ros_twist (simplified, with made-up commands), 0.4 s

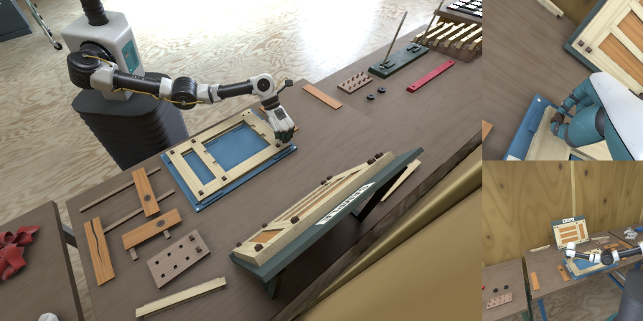R 729 -168 874, 4 -4 -100, 69 -72 5, 2, tips 15 34 124, 16 58 126, 7 45 63, -10 43 56, -22 42 51. Base. Camera 718 -814 1560, -16 60 -79, 98 18 -6

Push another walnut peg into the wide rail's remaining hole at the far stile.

twist: {linear: {x: 0.001, y: 0.000, z: 0.035}, angular: {x: 0.00, y: 0.00, z: 0.00}}
gripper: {position: 0.009}
thumb: {thumb_x: -0.003, thumb_y: -0.029, thumb_z: 0.005}
index: {index_x: -0.005, index_y: 0.029, index_z: 0.006}
middle: {middle_x: 0.000, middle_y: 0.000, middle_z: 0.000}
ring: {ring_x: 0.000, ring_y: 0.000, ring_z: 0.000}
little: {little_x: 0.000, little_y: 0.000, little_z: 0.000}
cmd_vel: {linear: {x: 0.000, y: 0.000}, angular: {z: 0.000}}
